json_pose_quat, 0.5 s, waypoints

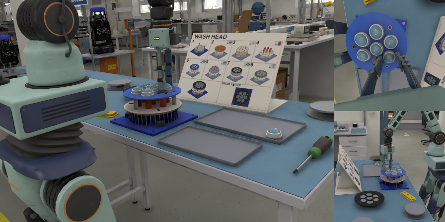R 440 42 133, 0 0 -100, 94 34 0, 45. Base. Camera -334 -738 371, 67 68 -30, 70 -71 -6
{"arm": {"position": [0.440, 0.042, 0.133], "rotation": [0.000, 0.574, 0.819, -0.002], "gripper": 0.045}, "base": [0.000, 0.000, 0.000]}

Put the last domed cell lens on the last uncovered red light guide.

{"arm": {"position": [0.442, 0.020, 0.159], "rotation": [0.000, 0.582, 0.813, -0.002], "gripper": 0.048}}
